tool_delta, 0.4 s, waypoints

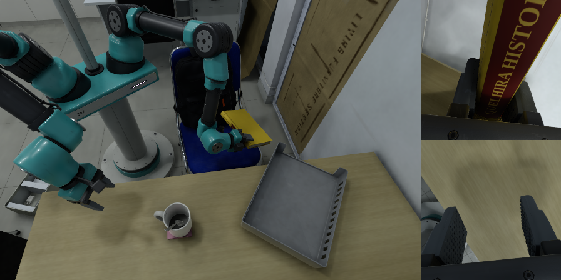R -306 619 246, 39 92 -9, -21 -1 -98, 58. L 181 832 598, 86 39 33, 35 -92 19, 26. Camera 1509, 1 81 58, 100 -1 0

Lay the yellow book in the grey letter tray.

R500500500 L460642467516485512491
